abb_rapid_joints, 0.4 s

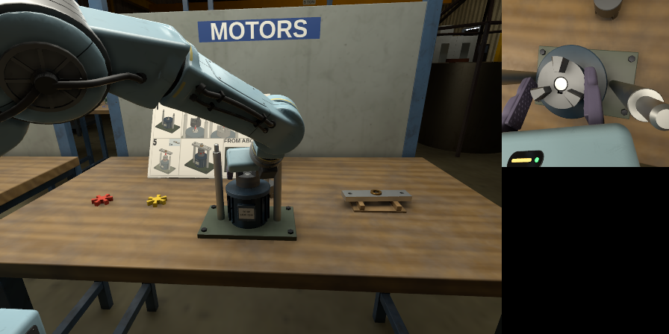R joints -16 52 32 72 9 55 81, 551 474 131, -19 68 -71, 97 26 -1, 62. Torso joints 520. Base. Camera 582 -136 364, -8 94 -34, 100 7 -2
MoveAbsJ [-16.5,51.9,32.5,71.5,8.8,55.3,80.9], vmax, fine, tool0;
g_MoveTo 62.4;
Set_torso [520.5];
Set_base [0.0,0.0,0.0];

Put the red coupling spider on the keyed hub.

MoveAbsJ [-14.6,48.2,32.7,72.6,8.4,58.9,80.2], vmax, fine, tool0;
